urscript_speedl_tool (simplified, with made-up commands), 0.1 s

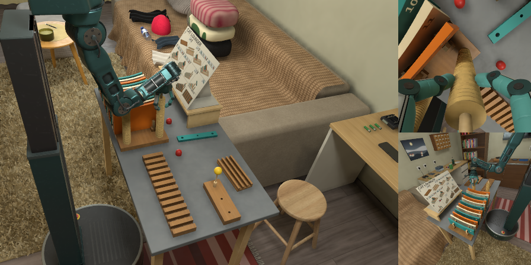R -67 1027 1334, 1 100 0, 62 0 -78, 32, tips 0 -24 151, 22 12 151, -21 12 151. Base. Camera 2014, 8 66 75, 99 -11 0

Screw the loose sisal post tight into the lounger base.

speedl(in_tool([0.000, 0.000, 0.000, 0.02, -0.01, 0.80]), a=5)
rq_move(226)
set_thumb([0.000, 0.000, 0.000])
set_index([0.012, 0.005, 0.007])
set_middle([0.000, 0.000, 0.000])
set_base([0.000, 0.000, 0.00])
